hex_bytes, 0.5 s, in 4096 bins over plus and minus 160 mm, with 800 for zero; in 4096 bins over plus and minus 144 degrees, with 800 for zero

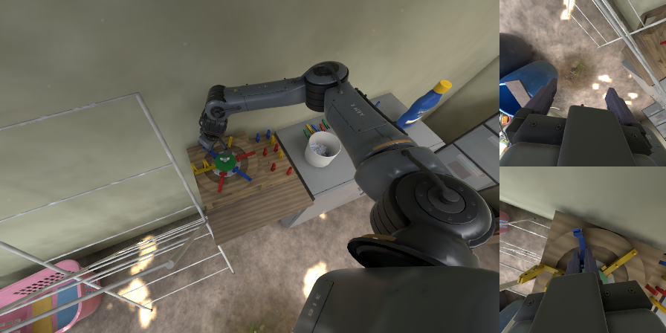R -169 673 462, -28 94 21, 61 0 79, 11. L -275 280 -176, 0 100 0, 58 0 82, 94. Base. Head -55 62. Camera 834, 0 88 47, 100 0 0

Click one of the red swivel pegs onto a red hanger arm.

8058017F3800800800ADD800800800800800800000800800800800800
